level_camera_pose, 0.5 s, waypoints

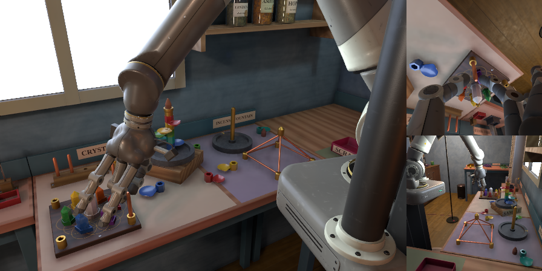R -183 413 589, -23 97 -1, -41 -11 -91, 17, tips 0 -21 175, 30 115 165, 0 20 178, -30 118 163. Camera 519, 0 42 91, 100 1 0
R454603397477597499459489409017t500500500i500500500m500500500r500500500

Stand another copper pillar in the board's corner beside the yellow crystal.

R418597430471596502460490409020t500498500i500510492r500507494
